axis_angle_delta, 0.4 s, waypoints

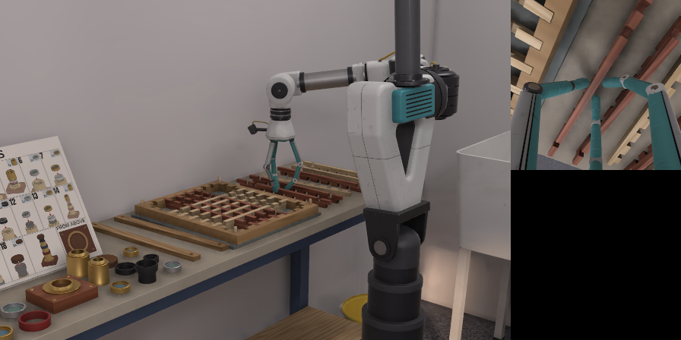R 565 -277 27, 0 0 -100, 2 -100 0, 23, tips 0 -18 200, 16 9 199, -15 9 199. Base. Camera -865 1458 689, 64 -72 -26, -75 -66 0

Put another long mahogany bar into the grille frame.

position: -0.1 0.0 -0.3; rotation: 0.36 -0.60 -0.71 0.7; gripper: 1.7; thumb: 0.0 0.6 0.0; index: -0.4 -0.2 0.0; middle: 0.4 -0.2 0.0
base: 0.0 -0.1 0.0
